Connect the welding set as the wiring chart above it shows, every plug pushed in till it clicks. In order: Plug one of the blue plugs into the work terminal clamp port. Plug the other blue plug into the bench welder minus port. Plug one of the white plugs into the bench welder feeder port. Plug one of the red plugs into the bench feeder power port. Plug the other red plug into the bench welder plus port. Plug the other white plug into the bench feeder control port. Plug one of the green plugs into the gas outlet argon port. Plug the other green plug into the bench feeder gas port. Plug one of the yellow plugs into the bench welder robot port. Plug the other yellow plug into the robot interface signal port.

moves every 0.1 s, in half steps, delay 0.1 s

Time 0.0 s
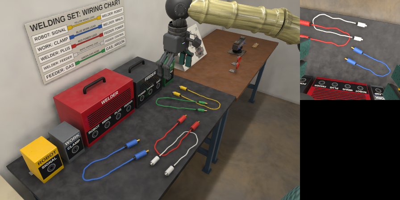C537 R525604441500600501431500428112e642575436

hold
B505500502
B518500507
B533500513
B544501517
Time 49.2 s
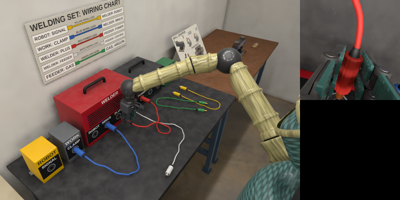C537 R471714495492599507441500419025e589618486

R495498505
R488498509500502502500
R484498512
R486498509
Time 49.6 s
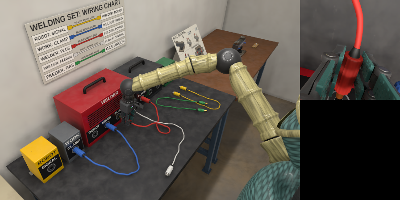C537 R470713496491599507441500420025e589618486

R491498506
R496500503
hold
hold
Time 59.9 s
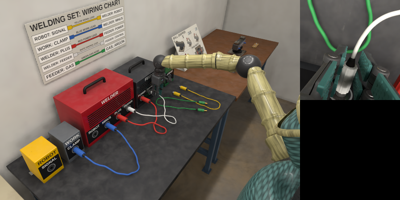C537 R513713561493600505440500420021e622635504

hold
R487498507
R478498513
R480500510
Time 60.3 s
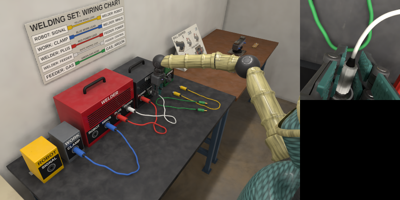C537 R512713561493600505440500420021e621635504

R489500506502500502500
R498500500
R501500496
R503498495
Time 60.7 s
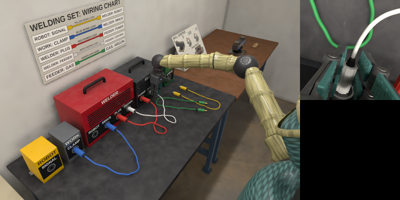C537 R511713562494600505440500420021e619635504

hold
R501498496
hold
R499498496500500500513
hold
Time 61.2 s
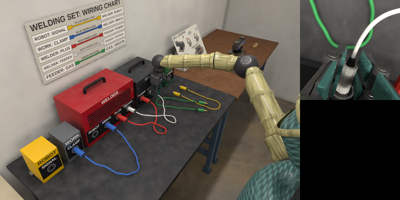C537 R511713562493600506440500420021e620635504

R497498496
R496498499
hold
hold
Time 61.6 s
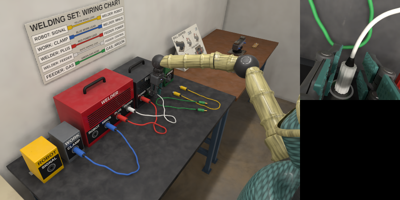C537 R511713562493600506439500420034e620635503

hold
hold
R507478496500500498507
R519458492500502498500e524486497
R534452489500520500500
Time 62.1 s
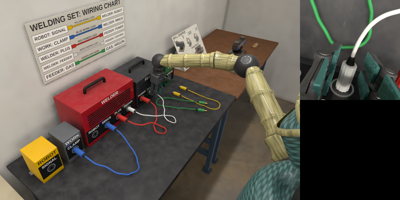C537 R512710561494600505439500420041e620634503

R547462490500542500500
R552474495500554498500
R550482496498560498500
R550488496498564498500e535480493
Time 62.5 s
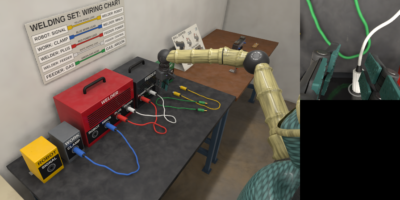C537 R522703560496600507417500444041e629628502

R553490497498564498500e535482493
R553494497498564498500e533482493
R551494498498564498500e531482491
R551496498498564498500e531484491
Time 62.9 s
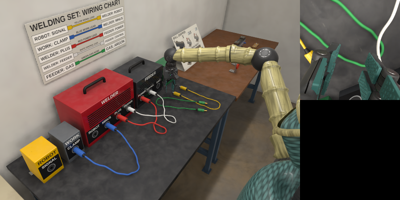C537 R533701559499600507401500489041e637623500

R553498497498562498500e533486491
R553498497498562498500e533486491
R551500498498564498500e532486489
R551500498500564500500e533488491
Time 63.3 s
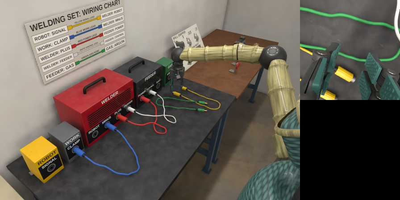C537 R543701559502600505405500531041e645620498

R551502498500564500500e535488491
R553502497498564500500e535488491
R551504498498564500500e534490489
R551506498498562500500e534492489
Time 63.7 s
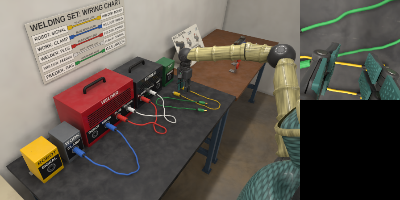C537 R556702559503600503435500576041e653617495

R551506498498562500500e534492489
R551508498500564500500e534490489
R549512498500564500500e532490487
R546516496500562502500e532490487
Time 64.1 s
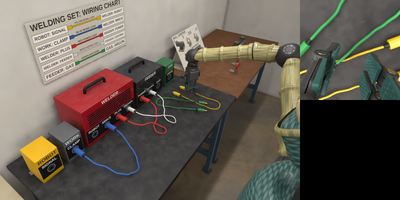C537 R567704558502600501478500598041e661616493

R546518496500560502500e530492488
R540518498500552500500e524494489
R532516497500538500500e519496492
R524514497500520500500e518500496
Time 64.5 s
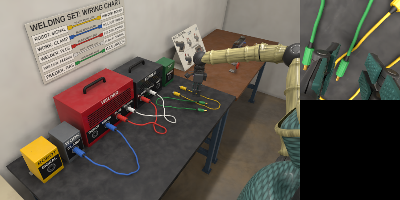C537 R577708558501600500520500598041e667614490

R522514495e516504499
R512508498e508504500
Re502502500
hold
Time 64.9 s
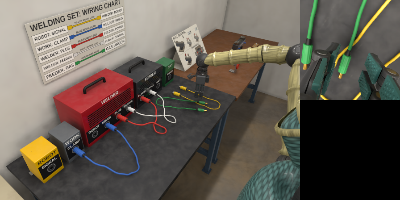C537 R580711558501600500525500597041e671614490

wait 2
R500500500
hold
R500498500
R500498500
hold
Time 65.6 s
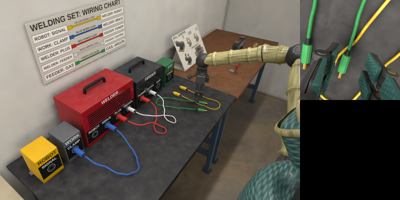C537 R581710558501600500525500597041e671615490

hold
R501528494499504494490
R500556490498506488500e466504513
R499556494e472510514
R500540498e488512511
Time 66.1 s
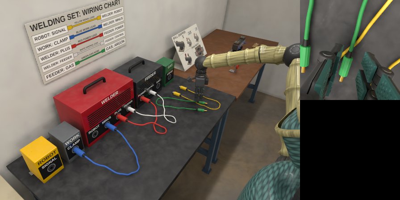C537 R581717557505600499527500596031e667615491

R502530498e496512509
R500526498e495510507
R498520498e497508505
hold
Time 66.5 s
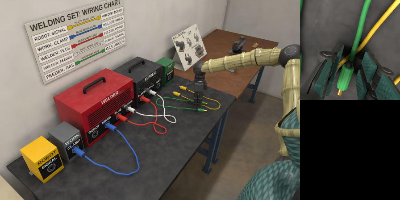C537 R581725557506600498527500596031e665617493

R500506500500500500468
hold
hold
hold
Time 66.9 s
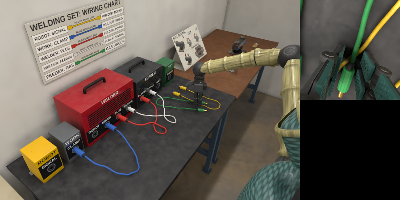C537 R580725557507600498527501596027e664618493

hold
hold
R501484504
R504462507502496502500
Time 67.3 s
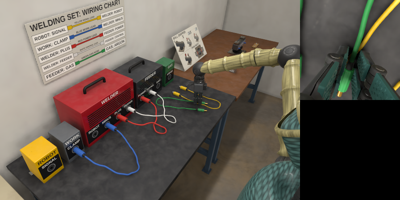C537 R580724557507600498527501596017e664618493

R510442518502478500500e521494492
R517434531500458500500e526506497
R524446548500448500500e523516503
R529462559500442498500e518524508
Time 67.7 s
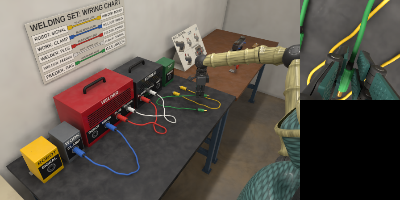C537 R583712562506600500506500600017e668617492

R532476565500440498500e513530514
R532484567502440500500e511530514
R534490566502442500500e509528512
R534492566502442500500e507530513
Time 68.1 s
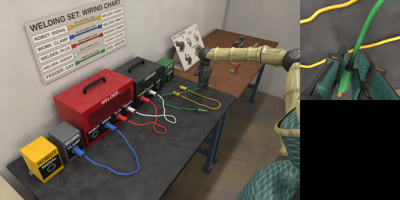C537 R591708577506600503462500593017e672623494

R536498566502440500500e505534515
R535498568502440500500e499532516
R533498569502440500500e494530518
R527500570502440500500e483528518
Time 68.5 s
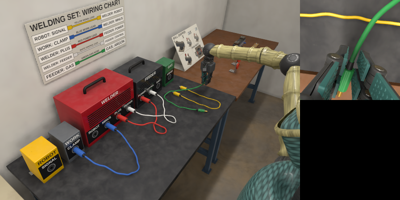C537 R599707592505600505426500567017e672630497

R515500570502440500500e470528521
R496496566502440500500e456526522
R464496542502440500500e447518519
R436496516504440499500e448512517
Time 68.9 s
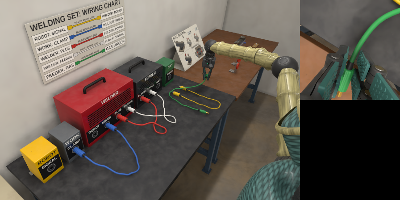C537 R601708607502600506404500527017e666636502

R420492488504440499500e459506511
R419490472502440500500e469506509
R419494466502440500500
R418498468500440502500
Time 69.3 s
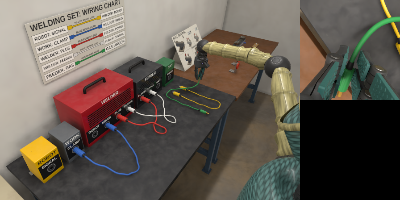C537 R585707606499600508402501482017e657636503

R421502474500440502500
R424504479500442502500
R426508489500442500500e450532517
R431516500498444500500
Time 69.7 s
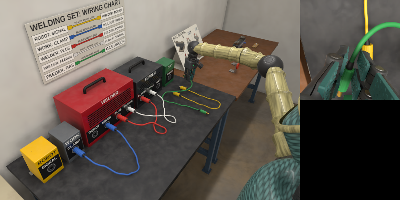C537 R568707601496600507419501441017e649636505

R441522512498454502500
R457522521500470502500
R474518522500486502500
R479510515
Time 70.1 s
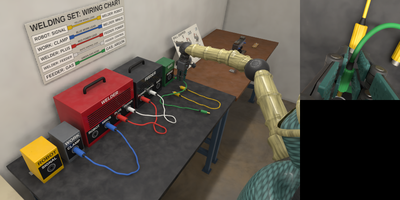C537 R555711603494600505440500420017e636642507

R486500503
R493496497502500500500
hold
hold
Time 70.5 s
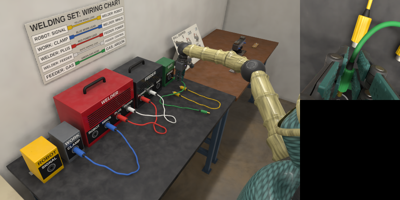C537 R553712604493600505441500420017e632643508

hold
hold
R502496498
hold
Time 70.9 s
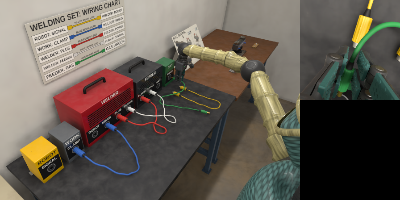C537 R553712605493600505441500420017e631644508

hold
hold
R492498502500498500500
R484496503500496500500
